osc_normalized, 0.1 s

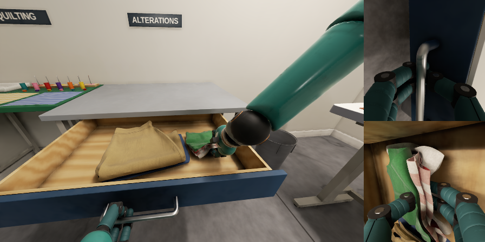R 546 -171 681, 66 -1 -75, -75 -3 -66, 3, tips 0 -11 146, 12 9 148, -12 9 148. L 343 107 677, 85 0 -52, 52 -1 85, 0, tips 0 1 142, 12 -2 145, -12 -1 145. Base. Head -6 29. Camera 193 -9 990, 87 -9 -48, -10 -100 0

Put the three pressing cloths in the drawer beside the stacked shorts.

[-0.003, -0.010, -0.010, -0.001, 0.016, 0.008, 1.00, 0.000, 0.000, 0.000, 0.000, 0.000, 0.000, 0.000, 0.000, 0.000, 0.000, 0.000, 0.000, 0.000, 0.000, 0.000, 1.00, 0.000, 0.000, 0.000, 0.000, 0.000, 0.000, 0.000, 0.000, 0.000, 0.000, 0.000, 0.000, 0.000, 0.000]
